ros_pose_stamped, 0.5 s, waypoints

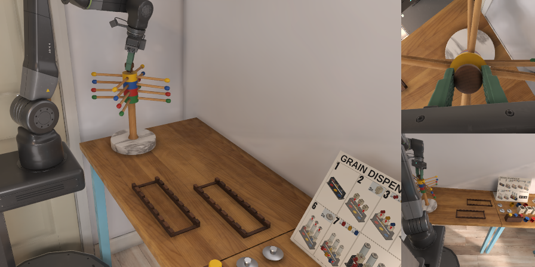R 444 107 348, -21 12 -97, 50 86 0, 34. Camera -113 -1326 800, 48 76 -44, 85 -52 2
pose: {position: {x: 0.4437, y: 0.1071, z: 0.3480}, orientation: {x: -0.258, y: -0.959, z: -0.030, w: 0.115}}
gripper: {position: 0.0344}

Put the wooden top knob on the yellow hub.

pose: {position: {x: 0.4436, y: 0.1087, z: 0.3475}, orientation: {x: -0.258, y: -0.959, z: -0.030, w: 0.116}}
gripper: {position: 0.0504}
